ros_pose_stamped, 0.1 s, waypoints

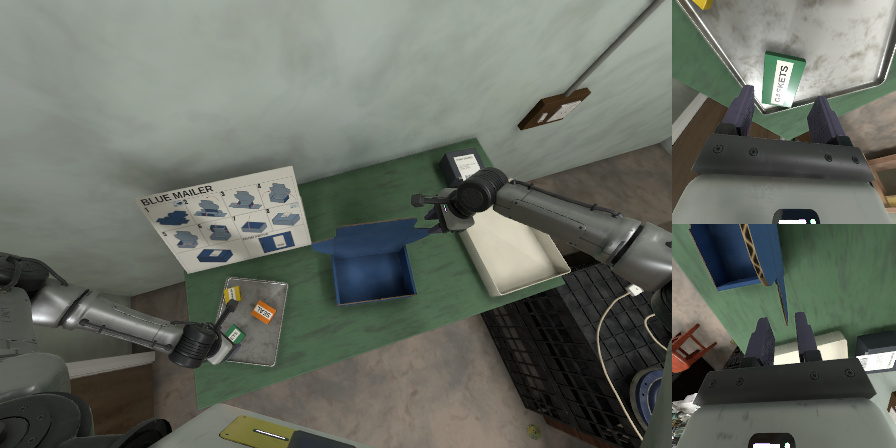R 518 -182 240, -9 21 -97, 94 35 -1, 28. L 106 309 73, 0 0 -100, -40 -92 0, 67. Base. Head 13 69. Camera 214 13 883, 35 8 -93, 23 -97 0
right_pose: {position: {x: 0.5184, y: -0.1815, z: 0.2396}, orientation: {x: -0.567, y: -0.816, z: -0.059, w: 0.096}}
right_gripper: {position: 0.0283}
left_pose: {position: {x: 0.1057, y: 0.3086, z: 0.0727}, orientation: {x: 0.979, y: -0.204, z: -0.001, w: 0.002}}
left_gripper: {position: 0.0669}
base: {forward: 0.0000, left: 0.0000, turn_left: 0.000}
head: {pan: 0.230, tilt: 1.200}

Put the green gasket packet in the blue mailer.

right_pose: {position: {x: 0.5180, y: -0.1816, z: 0.2391}, orientation: {x: -0.567, y: -0.816, z: -0.060, w: 0.095}}
left_pose: {position: {x: 0.1010, y: 0.3131, z: 0.0715}, orientation: {x: 0.979, y: -0.205, z: -0.001, w: 0.002}}
base: {forward: 0.0003, left: 0.0006, turn_left: 0.000}
head: {pan: 0.220, tilt: 1.193}
